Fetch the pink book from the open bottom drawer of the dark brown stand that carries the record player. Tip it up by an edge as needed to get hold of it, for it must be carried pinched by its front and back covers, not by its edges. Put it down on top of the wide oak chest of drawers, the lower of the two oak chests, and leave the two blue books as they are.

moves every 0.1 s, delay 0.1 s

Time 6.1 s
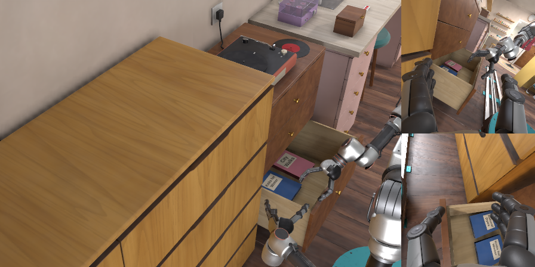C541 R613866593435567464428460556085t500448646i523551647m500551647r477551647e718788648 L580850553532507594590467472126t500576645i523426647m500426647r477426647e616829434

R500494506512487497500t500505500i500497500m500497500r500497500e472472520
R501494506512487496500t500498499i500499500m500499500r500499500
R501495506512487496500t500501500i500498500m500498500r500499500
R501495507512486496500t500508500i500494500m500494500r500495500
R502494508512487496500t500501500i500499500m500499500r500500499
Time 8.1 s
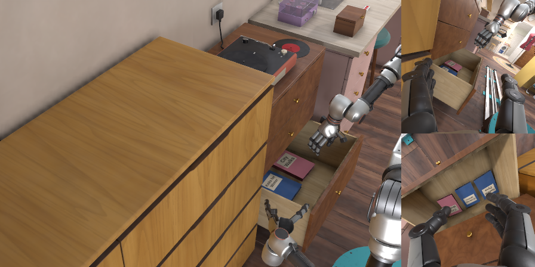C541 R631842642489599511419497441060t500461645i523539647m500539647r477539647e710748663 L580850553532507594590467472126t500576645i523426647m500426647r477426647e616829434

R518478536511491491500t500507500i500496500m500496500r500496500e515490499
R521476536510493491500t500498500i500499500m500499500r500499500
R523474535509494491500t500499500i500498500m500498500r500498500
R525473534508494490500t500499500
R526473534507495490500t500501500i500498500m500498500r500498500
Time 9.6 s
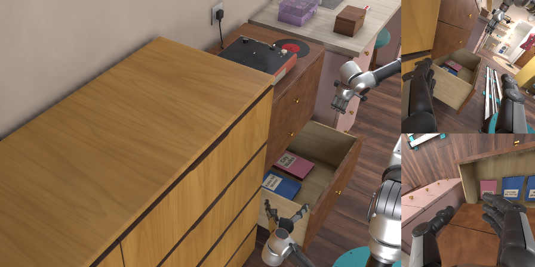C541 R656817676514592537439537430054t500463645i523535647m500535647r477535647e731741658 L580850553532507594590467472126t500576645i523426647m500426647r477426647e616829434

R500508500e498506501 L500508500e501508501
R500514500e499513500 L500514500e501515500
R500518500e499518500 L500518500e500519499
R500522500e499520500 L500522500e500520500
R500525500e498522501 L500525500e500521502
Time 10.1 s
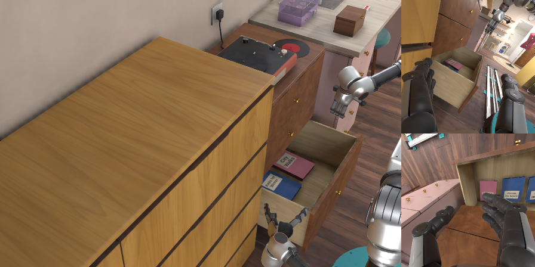C541 R656825676514592537439537430054t500463645i523535647m500535647r477535647e730748659 L580858553532507594590467472126t500576645i523426647m500426647r477426647e616837435

R500523500e499521500 L499523500e500520501
R500520500500500500500e499520500 L499520500e500520500
R500519500e500520500 L500519500e500520499
R500520500e500520500 L500520500e500520499
R500521500e500520500 L500521500e500520500
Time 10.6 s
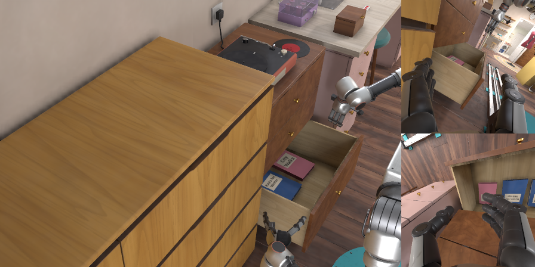C541 R656839676514592537439537430054t500463645i523535647m500535647r477535647e730760659 L580872553532507594590467472126t500576645i523426647m500426647r477426647e616848435

R500519500e500520500 L500519500e501520500
R500519500e500520500 L500519500e501520500
R500520500e500520500 L500520500e500520500
R500521500e500520500 L500521500e500520500
R500520500e500520500 L500520500e500520499
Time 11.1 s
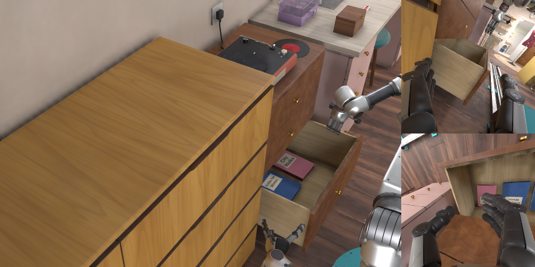C541 R656849676514592537439537430054t500463645i523535647m500535647r477535647e730771659 L580882553532507594590467472126t500576645i523426647m500426647r477426647e616859435

R500519500e500521500 L500519500e500520499
R500519500e500521500 L500519500e500520499
R500520500e500520500 L500520500e500520500
R500520500e500520500 L500520500e500520500
R500519500e500520500 L500519500e500520500
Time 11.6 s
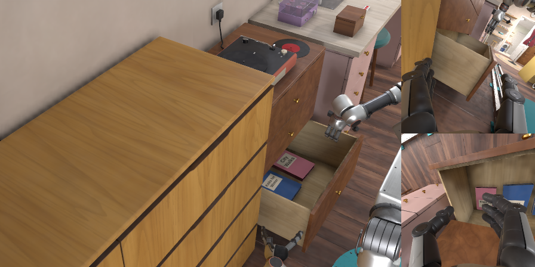C541 R656860676514592537439537430054t500463645i523535647m500535647r477535647e730782659 L580893553532507594590467472126t500576645i523426647m500426647r477426647e616870435

R500516500e501519500 L500516500e500520499
R500511500e501516500 L500511500e500517498
R500505500e501509500 L500506500e500509499
hold
R500501500
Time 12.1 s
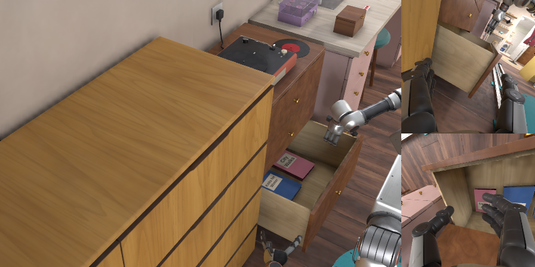C541 R656865676514592537439537430054t500463645i523535647m500535647r477535647e731789658 L580898553532507594590467472126t500576645i523426647m500426647r477426647e616877434

hold
hold
R499502500
R495510502499500500500
R490521504498500500500
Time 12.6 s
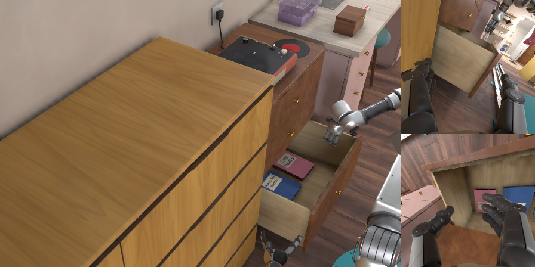C541 R655867676514592536439537430054t500463645i523535647m500535647r477535647e729789659 L580898553532507594590467472126t500576645i523426647m500426647r477426647e616877434

R484533507497500501500
R480541509497500502500 L500500500
R478545509497499502500
R478545508497499502500e465508506
R479544508496499502500e466512504
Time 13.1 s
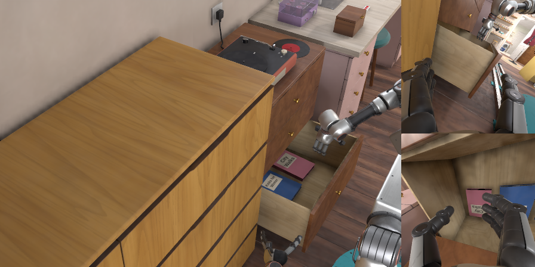C541 R644889681513594531439532427054t500463645i523535647m500535647r477535647e712793663 L580898553532507594590467472126t500576645i523426647m500426647r477426647e616877434

R481542509496499502500e469514502
R483542509497500503500
R484540508497500503500
R487538508497499503500
R488536508497499503500
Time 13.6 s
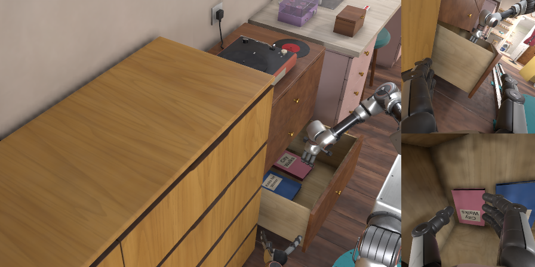C541 R635912685509597524438525425054t500463645i523535647m500535647r477535647e697802663 L580898553532507594590467472126t500576645i523426647m500426647r477426647e616877434

R489535507497499503500
R489535507497499503500
R490535508497499503500
R491534507497499502500
R492528506498499502500e480517492
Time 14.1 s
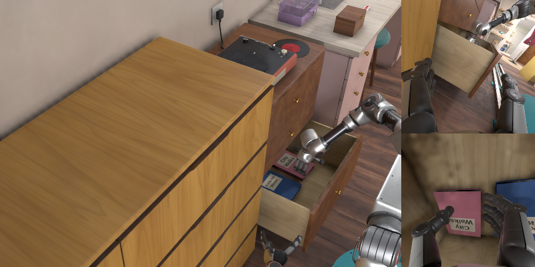C541 R629931689505598518439517423054t500463645i523535647m500535647r477535647e685815659 L580898553532507594590467472126t500576645i523426647m500426647r477426647e616877434

R494519504
R497509502500500501500
hold
hold
hold
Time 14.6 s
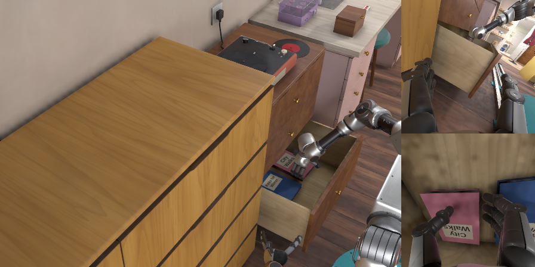C541 R627937690504598517439516423054t500463645i523535647m500535647r477535647e681818657 L580898553532507594590467472126t500576645i523426647m500426647r477426647e616877434

hold
hold
R500502500
R500505500
R500506500
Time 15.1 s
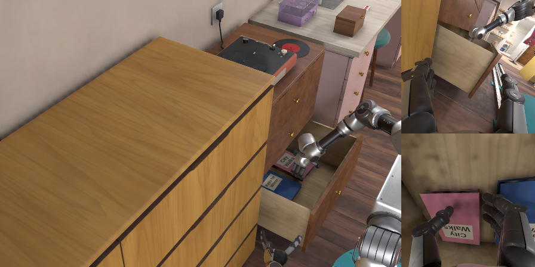C541 R627938690504598517439516423054t500463645i523535647m500535647r477535647e681819657 L580898553532507594590467472126t500576645i523426647m500426647r477426647e616877434

R500506500
R500506500
R500506500
R500505500
R500505500
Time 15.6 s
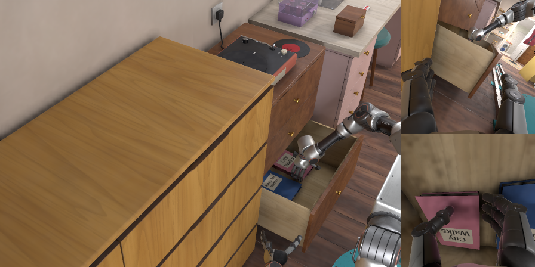C541 R627941690504598517439516423054t500463645i523535647m500535647r477535647e679821655 L580898553532507594590467472126t500576645i523426647m500426647r477426647e616877434

R500505500
R500506500
R500500500
hold
hold
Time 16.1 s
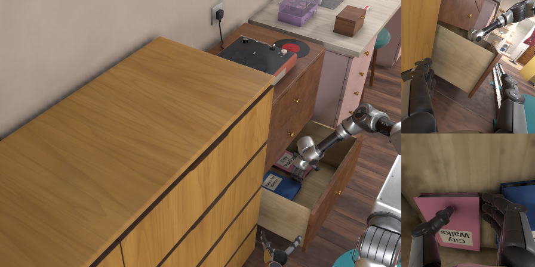C541 R627942690504598517439516423054t500463645i523535647m500535647r477535647e679822655 L580898553532507594590467472126t500576645i523426647m500426647r477426647e616877434

Rt500501500
hold
hold
R501501502500499500500
R503501504499498500500
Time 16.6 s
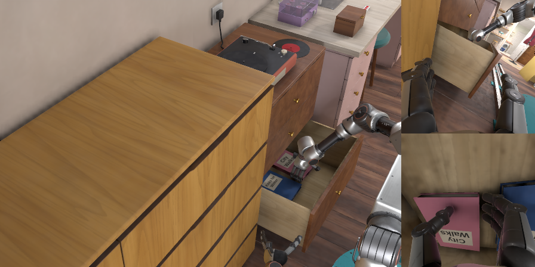C541 R627942691504598517439516422054t500463645i523535647m500535647r477535647e679822655 L580898553532507594590467472126t500576645i523426647m500426647r477426647e616877434

R505501506
R507502509
R508502512500500501500
R509502513t500499501i500499500
R510502513r500499500
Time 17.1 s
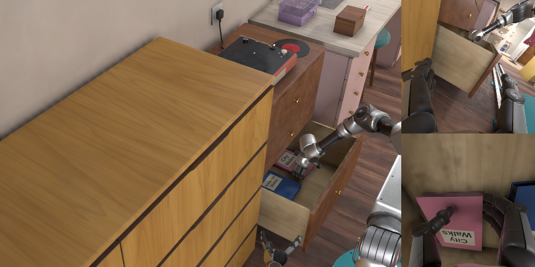C541 R630941695503599517440515421054t500464644i523536647m500536647r477536647e681822655 L580898553532507594590467472126t500576645i523426647m500426647r477426647e616877434

R511502514
R511502514500501499500t500498501r500498500
R510502512501503499500m500498500
R507502506504507498500
R505501502507511497500m500498499
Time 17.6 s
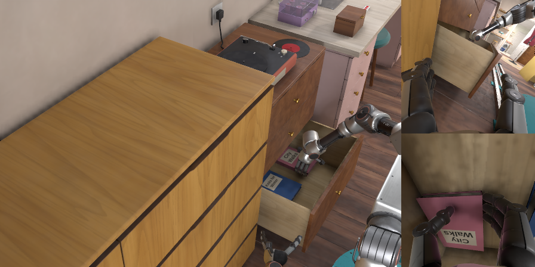C541 R636942702506598520436519425054t500463645i523535647m500535647r477536647e681823655 L580898553532507594590467472126t500576645i523426647m500426647r477426647e616877434

R503499500509514496500m500500499r500497500
R503499500509514495500
R503499500507512496500t500501499r500494499
R503500501506509497500m500499500e497506496
Rr500490499
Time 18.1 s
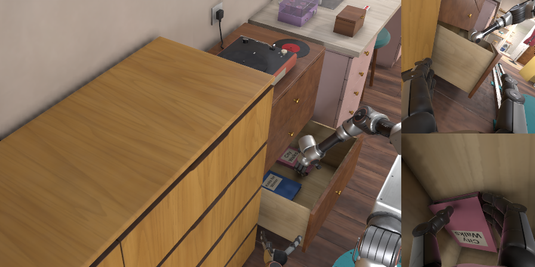C541 R636941701517594530424532443055t500463645i523535647m500536646r477542647e679825654 L580898553532507594590467472126t500576645i523426647m500426647r477426647e616877434

Rm500499501r500488499
R502500503501502499500r500487499
Rr500486499
Rm500498500r500485499
Rr500484499
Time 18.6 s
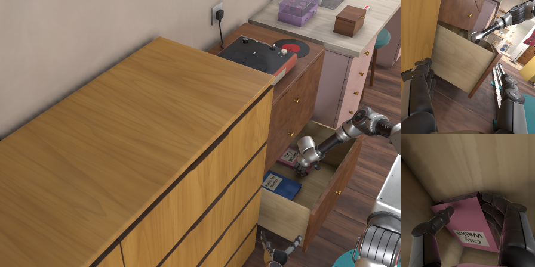C541 R636941700518594531424533445054t500464645i523535647m500536647r477541646e679825654 L580898553532507594590467472126t500576645i523426647m500426647r477426647e616877434

R503498504r500482499
R504496505501503499500m500498500r500482499
R504491505502505499500r500481498
R504487504503506499500r500478498
R504485504502506499500r500477497
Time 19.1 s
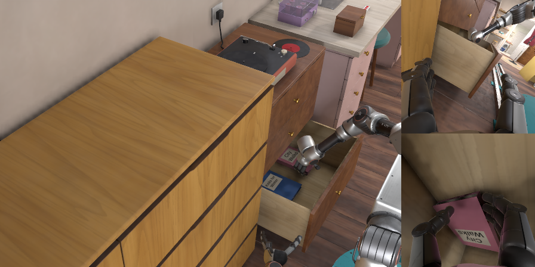C541 R637938700520593531422534448054t500464645i523535647m500536647r477542647e680823655 L580898553532507594590467472126t500576645i523426647m500426647r477426647e616877434

R504485504501507499500m500497499r500476496
R504486504501507499500r500475496
R504486505503507499500r500474496
R505486504507508499500m500501500r500473495
R505486504510509499500r500472495
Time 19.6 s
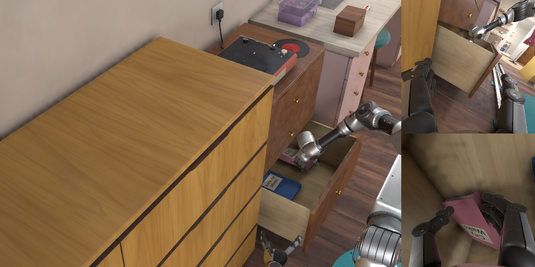C541 R637929700523591534417536458052t500464645i523535647m500534646r477540647e683818657 L580898553532507594590467472126t500576645i523426647m500426647r477426647e616877434

R506488505511508500500r500472495
R508488506511507500500r500472494
R509489508511505499500
R510491509509502498500r500475495
R512493509508499498500
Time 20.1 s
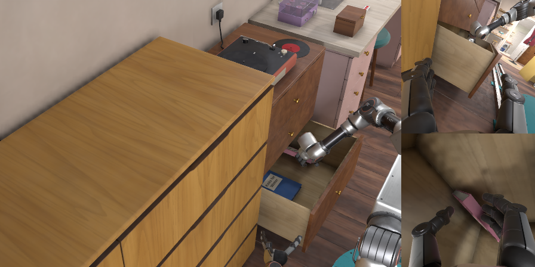C541 R637922701522585548414540468053t500464645i523535647m500534646r477528644e687815659 L580898553532507594590467472126t500576645i523426647m500426647r477426647e616877434

R512494510507496498500r500484498
R511495510505493497500r500490499
R510495511503491496500r500496501e513499502
R508496511502489496500r500502502e515500501
R506497511501487497500r500506503
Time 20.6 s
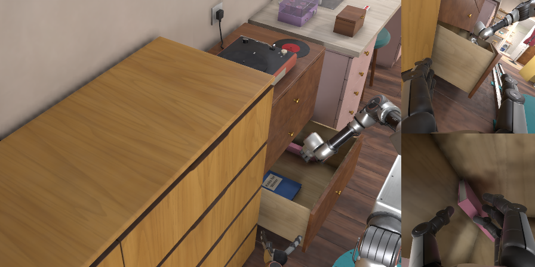C541 R641917706516580558422546458053t500464645i523535647m500534646r477515642e694814660 L580898553532507594590467472126t500576645i523426647m500426647r477426647e616877434

R504498511500485498500r500509504
R502499510499485499500r500513504
R501499510499485499500r500517505
R500499510498484498500r500518504
R499499510497484498500r500517503e514499500
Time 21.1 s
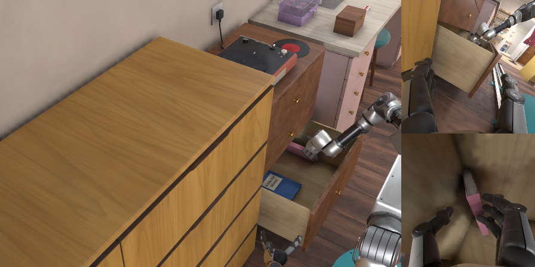C541 R641915711500580560438547437055t500464645i523535647m500537647r477526646e702811661 L580898553532507594590467472126t500576645i523426647m500426647r477426647e616877434

R497499511496485499500r500516502
R497499509497488499500r500512501
R497498505498491500500m500497500r500501500
R499499503r500495499
Rr500494499
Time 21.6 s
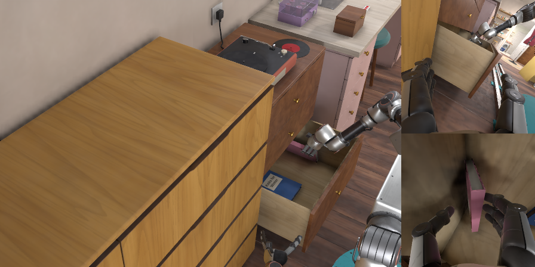C541 R639914714490583555452544424054t500464645i523535647m500535647r477539647e706810661 L580898553532507594590467472126t500576645i523426647m500426647r477426647e616877434

R500500500r500496499
hold
R500500500
R500501501499500499500
R500503502499500498500
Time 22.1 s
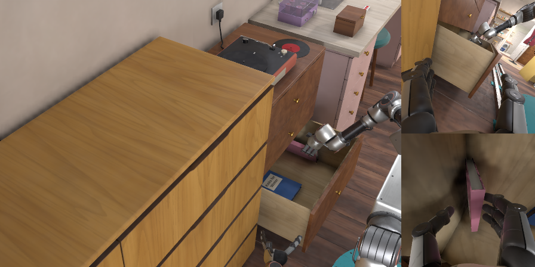C541 R639915714490583554452544424053t500464645i523535647m500535647r477536646e706810661 L580898553532507594590467472126t500576645i523426647m500426647r477426647e616877434

R500505504499500497500
R500506505499501497500t500502500i500497500m500499500r500498500
R499505506499501497500t500503500i500498500m500498500r500499500
R498506506499501498500t500509499i500495499m500495499r500496500
R496506507499501499500t500516496i500491498m500491498r500492499
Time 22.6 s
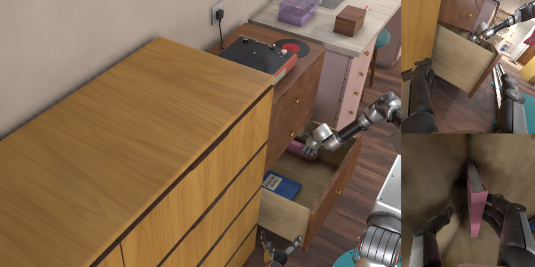C541 R639918717495585553453544424049t500467645i523534647m500533646r477534646e701811661 L580898553532507594590467472126t500576645i523426647m500426647r477426647e616877434

R494506508500502500500t500517495i500491498m500491498r500491498
R493505508501502501500t500516495i500491498m500491499r500491498
R492505507500501502500t500509497i500495499m500495499r500496499
R494504506500501501500t500505499i500496500r500497500
R495503505i500498500r500499500
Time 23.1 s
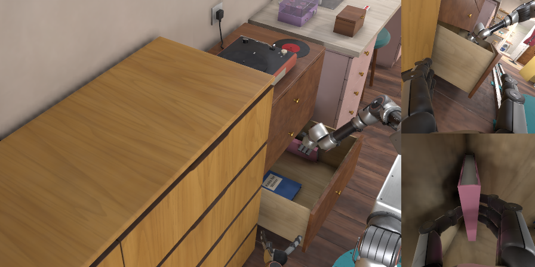C541 R635921721495585553450544425020t500485640i523524645m500523644r477524645e695815660 L580898553532507594590467472126t500576645i523426647m500426647r477426647e616877434

Rt500505500i500492499m500493500r500493500
R499500501500500501500i500492499
R500500500t500507499i500492499m500492499r500493499
Rt500512495i500491498m500491498r500493498
Rt500514494i500491498r500493498
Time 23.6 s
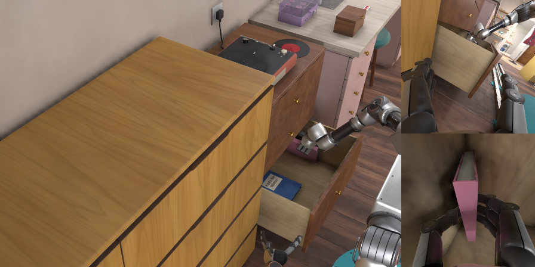C541 R635921721494585553450543425017t500485641i523521645m500521645r477520645e695815660 L580898553532507594590467472126t500576645i523426647m500426647r477426647e616877434

Rt500516493i500488497m500489497r500490497
Rm500488497r500490498
Rt500516493
Ri500488497
R500500500
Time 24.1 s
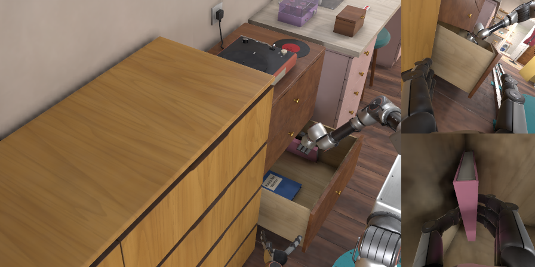C541 R635921721494585553450543425017t500486641i523521646m500520646r477520646e695815660 L580898553532507594590467472126t500576645i523426647m500426647r477426647e616877434

R500497498
R500493496
R500487492
R501482488
R505481484499501499500
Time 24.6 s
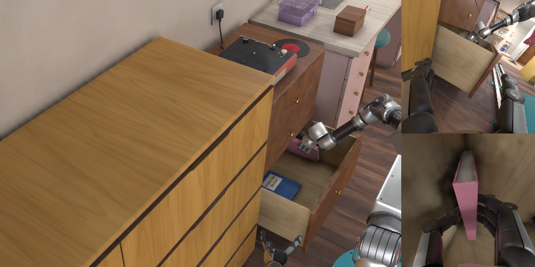C541 R635916718494585553450543425017t500486642i523520646m500520646r477520646e699812661 L580898553532507594590467472126t500576645i523426647m500426647r477426647e616877434

R508482482498501499500
R512483478497501499500
R515484476496502499500
R517484474496502499500e522485501
R518484473496501499500
